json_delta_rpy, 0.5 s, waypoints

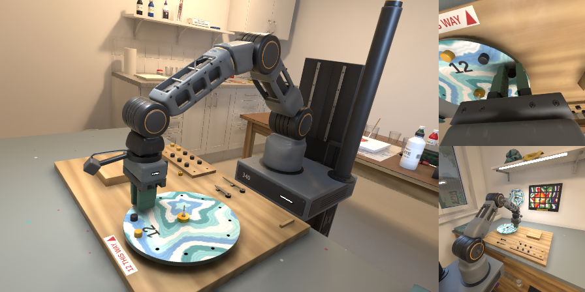R 609 33 59, 0 0 -100, -1 -100 0, 18. Base. Camera 858 517 393, -64 -69 -33, -75 65 12

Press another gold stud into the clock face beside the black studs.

{"arm": {"position": {"x": -5.1, "y": -5.4, "z": 10.5}, "rotation": {"roll": 0.1, "pitch": 0.1, "yaw": 0.0}, "grip": 0.27}}
